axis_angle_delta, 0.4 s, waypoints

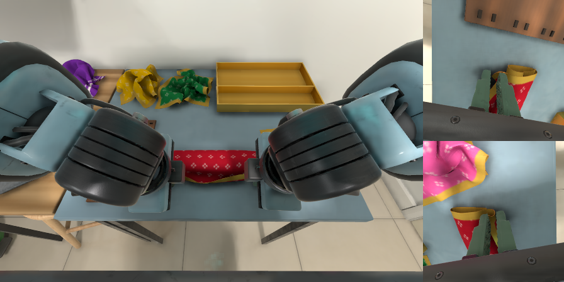R 396 -97 23, 31 1 -95, -95 3 -31, 11. L 394 88 22, 32 0 -95, 95 0 32, 11. Base. Head 0 54. Camera 245 0 363, 58 0 -81, 0 -100 0

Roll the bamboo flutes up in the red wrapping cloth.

right position: -0.3 0.0 0.0; rotation: -0.07 1.00 0.00 6.4; gripper: 2.0
left position: -0.5 0.0 0.0; rotation: 0.00 1.00 -0.01 6.3; gripper: 2.0
